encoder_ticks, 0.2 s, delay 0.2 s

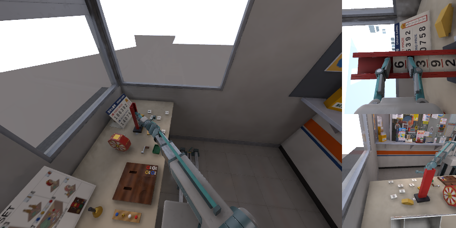R joints -35 75 103 90 -53 23 -40, 707 542 926, 60 80 0, 0 -1 -100, 42. Torso joints 601. Camera 38 179 1597, 73 8 -68, 11 -99 0
1652,2906,103,90,1448,2309,1594,42,601

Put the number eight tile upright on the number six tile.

1661,2900,91,78,1454,2308,1575,42,601
